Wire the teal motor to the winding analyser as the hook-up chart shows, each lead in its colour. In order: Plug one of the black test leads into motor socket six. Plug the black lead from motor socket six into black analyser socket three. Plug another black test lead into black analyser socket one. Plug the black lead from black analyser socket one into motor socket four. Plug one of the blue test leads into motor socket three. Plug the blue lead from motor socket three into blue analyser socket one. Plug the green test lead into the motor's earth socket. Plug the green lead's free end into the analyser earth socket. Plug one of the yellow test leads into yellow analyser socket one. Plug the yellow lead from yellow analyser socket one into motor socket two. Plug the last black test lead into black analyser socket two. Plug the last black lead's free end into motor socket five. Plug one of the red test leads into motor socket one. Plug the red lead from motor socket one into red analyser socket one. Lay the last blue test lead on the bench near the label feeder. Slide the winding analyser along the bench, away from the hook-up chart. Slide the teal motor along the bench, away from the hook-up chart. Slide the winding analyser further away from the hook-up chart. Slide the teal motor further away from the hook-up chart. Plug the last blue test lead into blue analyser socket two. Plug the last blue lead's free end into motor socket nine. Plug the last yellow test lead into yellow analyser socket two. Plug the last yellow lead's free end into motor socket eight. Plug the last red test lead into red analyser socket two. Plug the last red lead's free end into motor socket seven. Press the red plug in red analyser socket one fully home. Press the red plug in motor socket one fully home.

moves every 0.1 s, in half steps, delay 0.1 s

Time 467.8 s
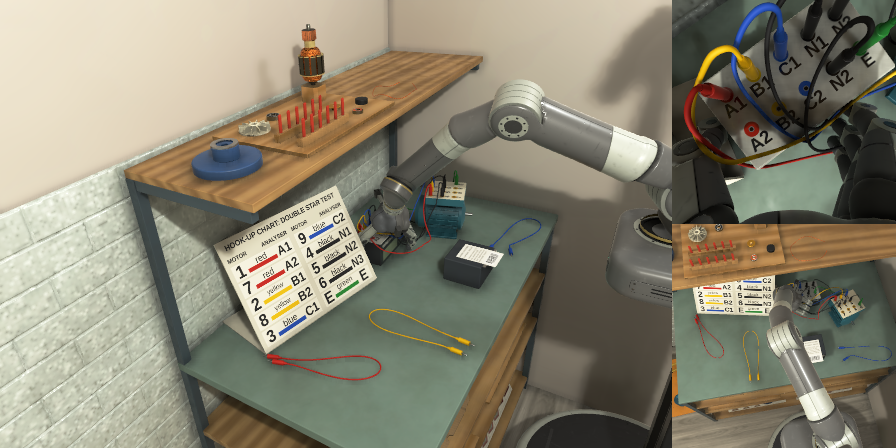C530 R524714594486591539594500533137t500418675i530582677m500578678r470578678e590589515

R485498543
R481496553i500492503
R482496563t500505502i500488504
R483496570i500484505
R486496573t500508503i500480505
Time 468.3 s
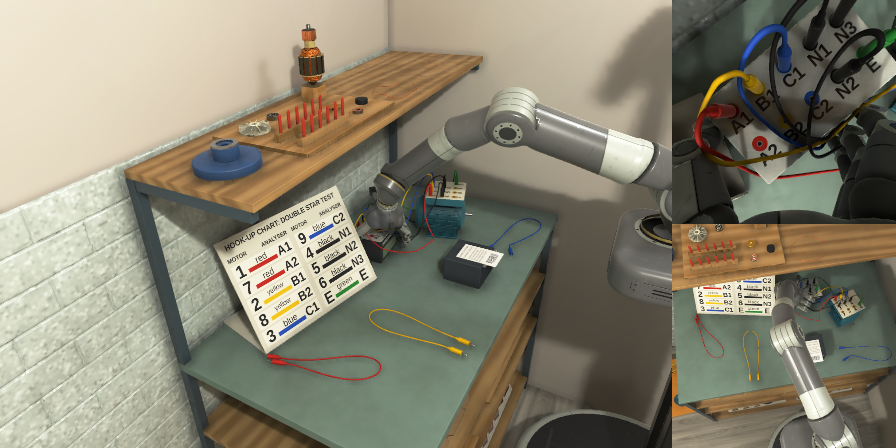C530 R521714601487591539595500532142t500413674i530590674m500578678r470578678e589594521

R487496572t500509503i500487505m500499500r500499500
R491496570t500514504m500496501r500496501
R494496573t500520505i500485505m500493501r500493501
R500496571t500524506i500483506m500492502r500492502e513518550
R504494570
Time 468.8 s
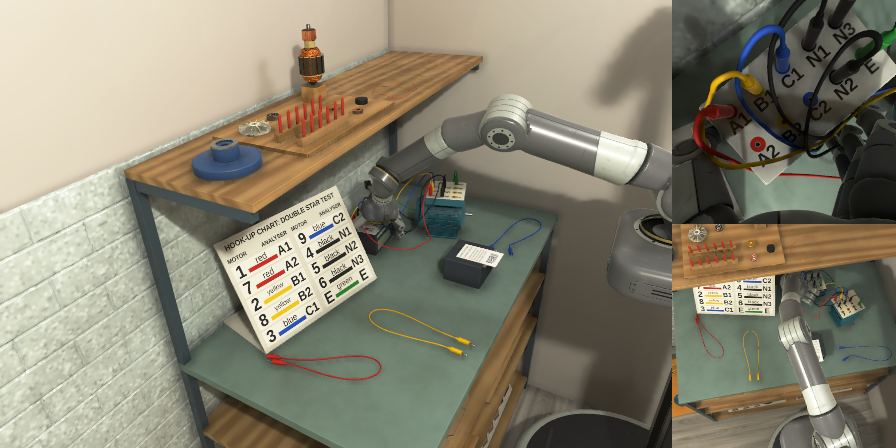C530 R518714612486591539595500533139t500412674i530591675m500574679r470574679e590599528

R507496567t500523505i500482505
R510496564t500522505i500482505m500499500
R512496560
R513496559t500521505i500484505r500501500
R512496551t500520504m500501499r500502499
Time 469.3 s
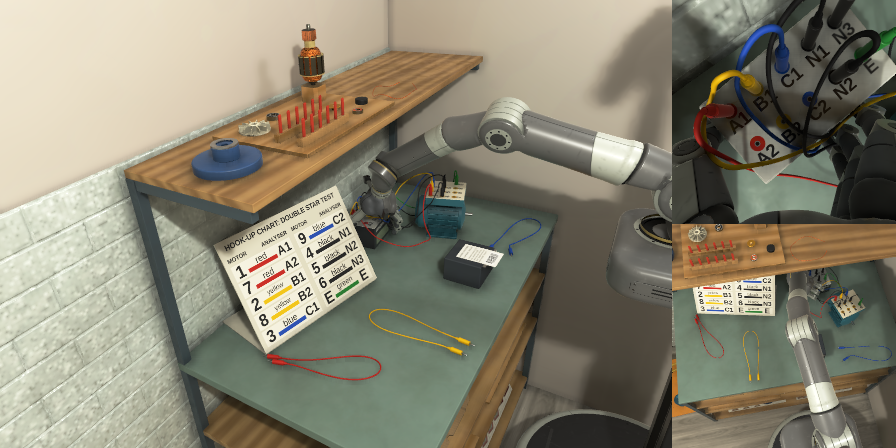C530 R518714621486591539594500534135t500412674i530590675m500570680r470570680e591603535

R511496544t500518504i500486504r500503499
Rt500517504m500502500
R510496532t500516504i500487504m500502500r500502499
Rt500515504i500488504m500503500r500503500
R509496524t500514503i500489503r500503499
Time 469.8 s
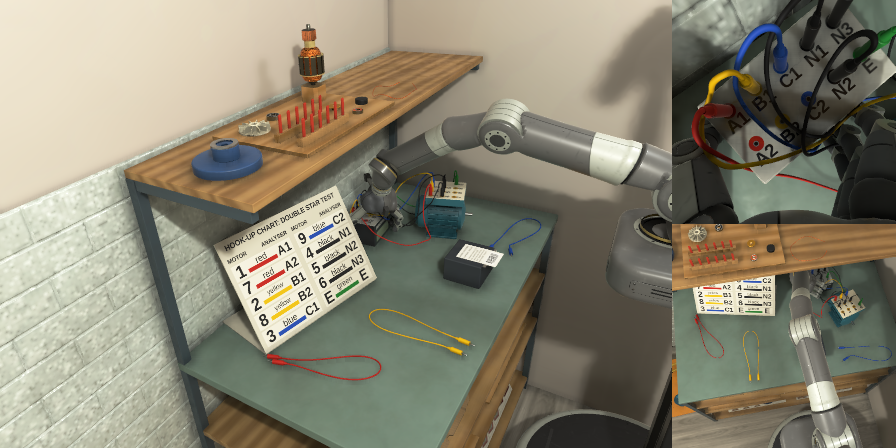C530 R519714625486591539594500534139t500411674i530589675m500573679r470573679e592605538

Rt500513503
Rt500515504
Ri500489503r500499500
hold
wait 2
R509494524
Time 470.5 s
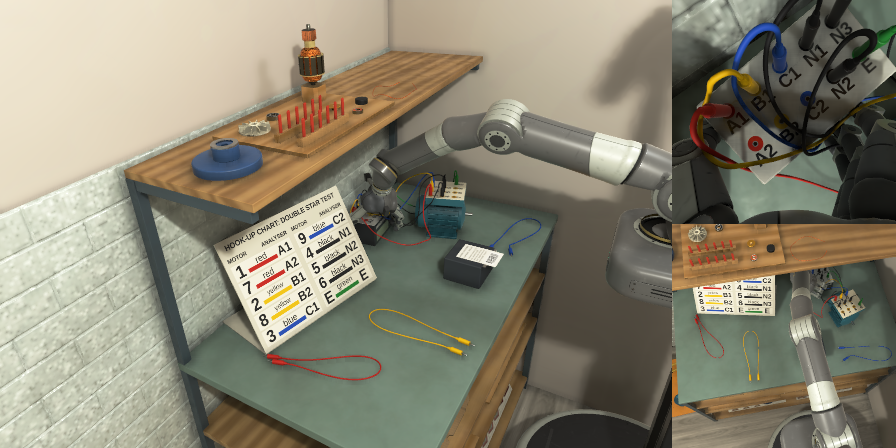C530 R519714625486591539594500534142t500410673i530588675m500574679r470574679e592605538

R511494530
R514494539
R518494546
R522494553
R526496561t500518505m500499500
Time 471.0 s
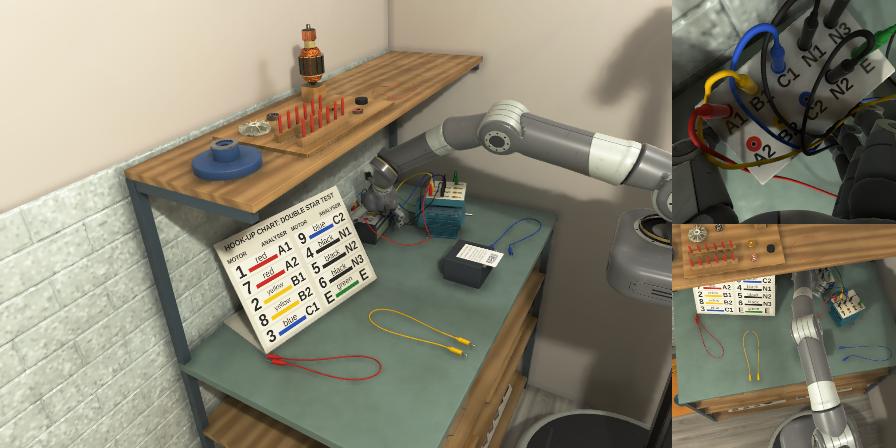C530 R520714628486591539594500534143t500408672i530587676m500574679r470574679e593606540

R530494565
R534494569t500521506
R534494569t500521506i500491503
R538494571
R538494568
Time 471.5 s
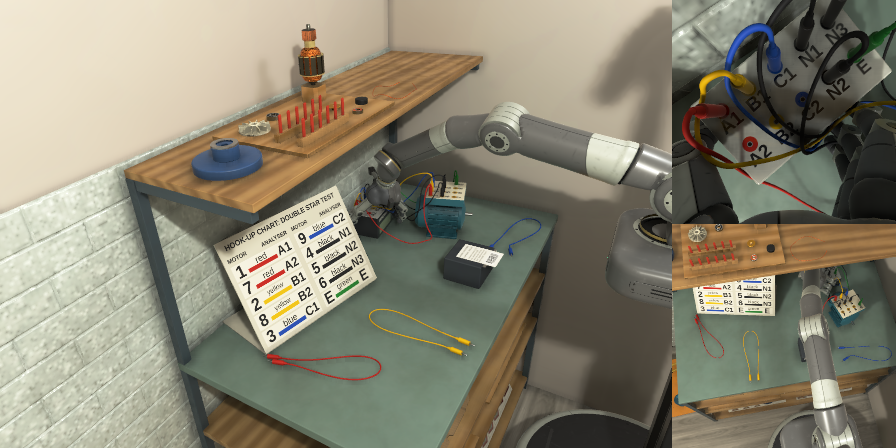C530 R524715639486591539593499536146t500404671i530585676m500574679r470574679e597610548

R540494570
R538494568
R541494568
R541496565
R538496562
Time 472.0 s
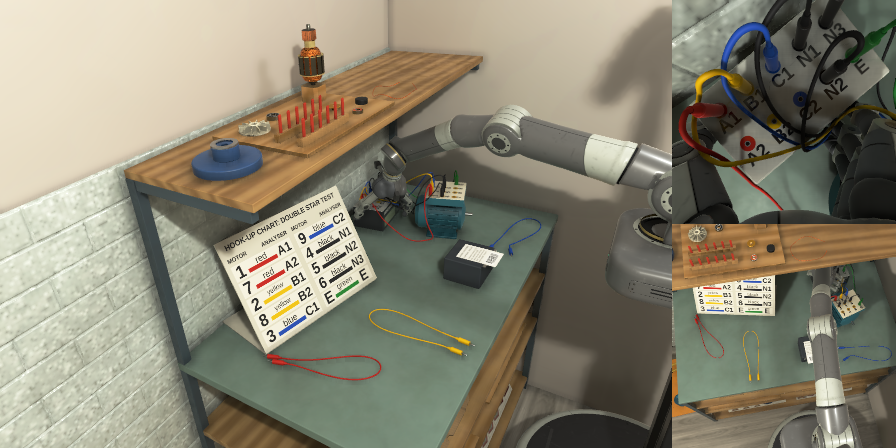C530 R530714651486591539593499536147t500403670i530583677m500574679r470573679e601614555

R539496560
R540496558
R537496553
R533496548
R529496544r500501500
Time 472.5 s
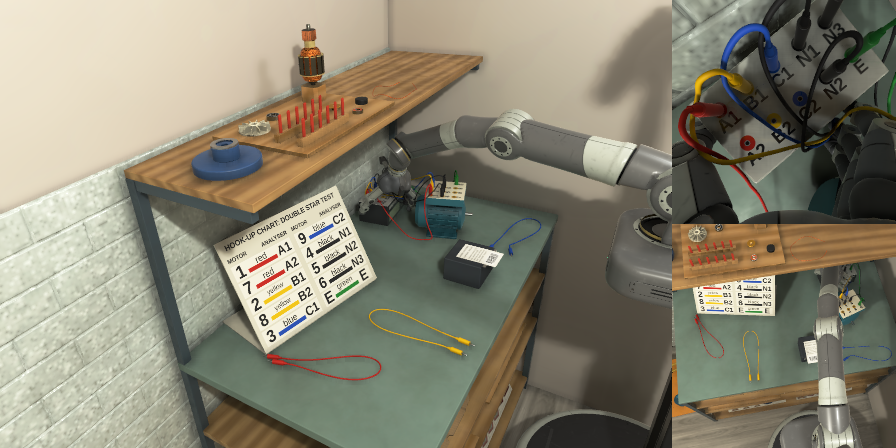C530 R534714658486591539593499536147t500403670i530583677m500574679r470573679e604618560

R528496539
R525496534
hold
hold
hold
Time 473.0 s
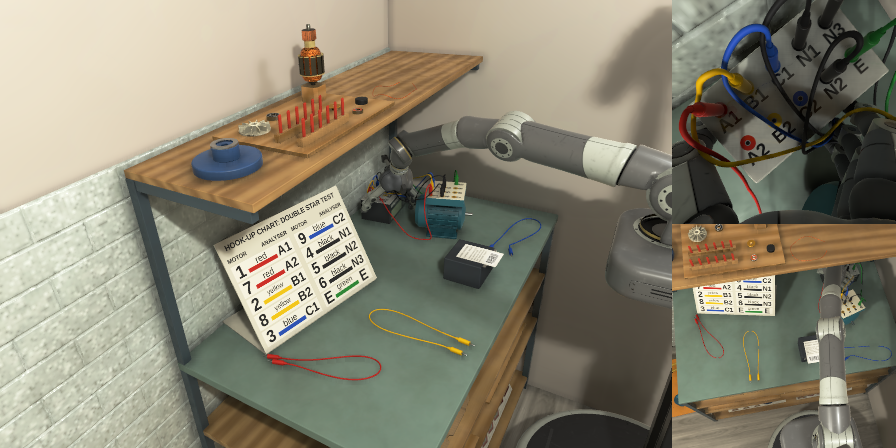C530 R536714661486591539594499535147t500404671i530583677m500574679r470573679e605620562

hold
hold
R512498513
R510500507
R504500499
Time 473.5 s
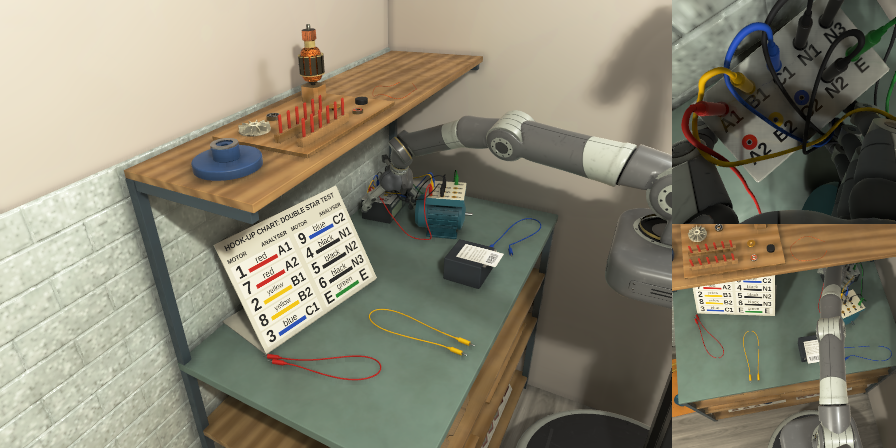C530 R536714661486591540594499534145t500406671i530583677m500574679r470573679e605619561

R499500490t500520506i500494502
R498496486501502501500t500517505i500495502m500501500
R496488484504502502500r500502500
R496474484507502502500t500508502i500497501
R498462486508500503500t500504501i500499500r500502499
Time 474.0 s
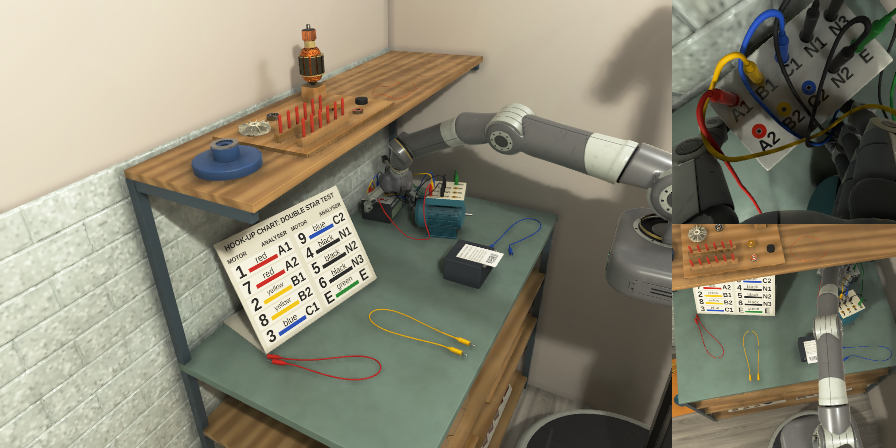C530 R535713657485590542594500533131t500421676i530580679m500575679r470574679e603614558

R499454490510500505500t500501500m500501499
R502456493513500505500t500496499m500504499r500504499
R502460493511500503500
R499464493511500503500
R500468497511502503500m500501500
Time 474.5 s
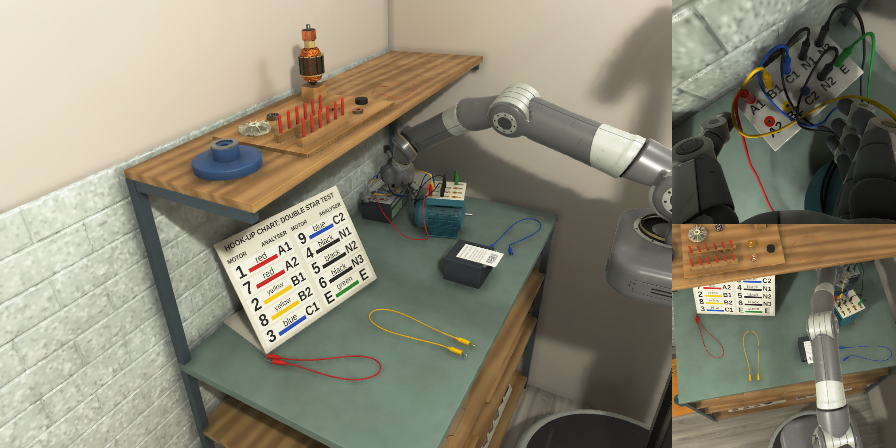C530 R534700655481583552594501534135t500420676i530579679m500578678r470578678e601598549

R502474496510502502500
R502482496507500502500
R499486496504500502500
hold
hold
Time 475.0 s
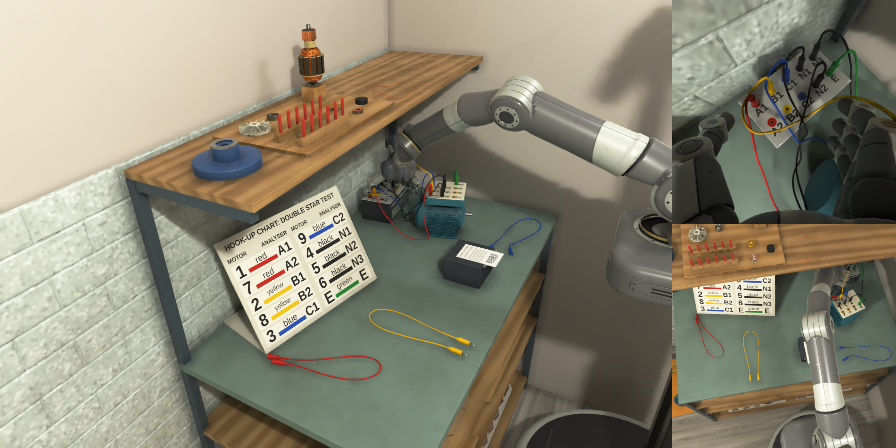C530 R534695654480580556594501533136t500419676i530579679m500579678r470578678e600593544

hold
hold
R493498490503500500500
R488496478507502502500
R482492462510504502500
R481490452511504503500
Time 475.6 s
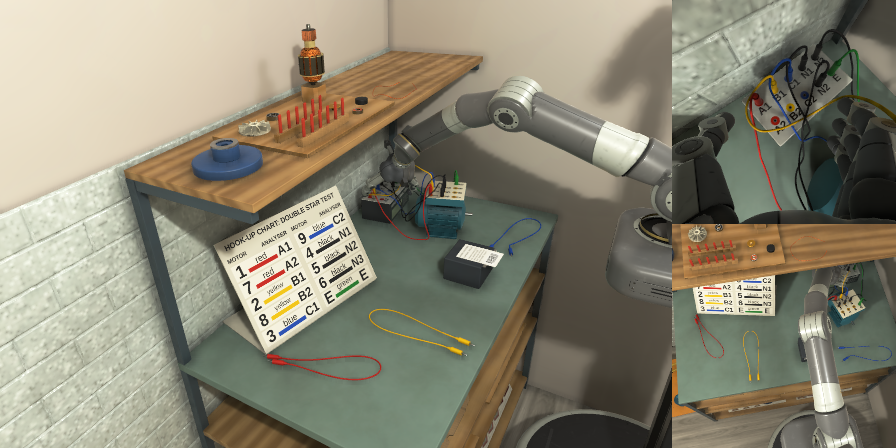C530 R533695651479578559595500532136t500419676i530579679m500579678r470578678e596593538

R478486447513504505500
R478484441513504505500
R479484435510502502500
R481484436508500500500
R485486443508500500500e485498430
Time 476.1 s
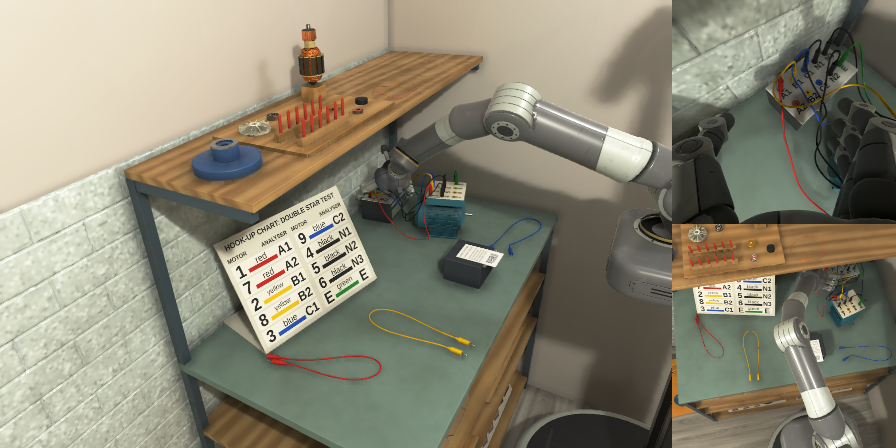C530 R527690635478571567595501531136t500419676i530579679m500579678r470578678e589591516

R488486451507502502500e490500439
R492490461506502500500e492502450
R494492473504500502500e493502463
R498498486503500500500e497502479
Re499502493
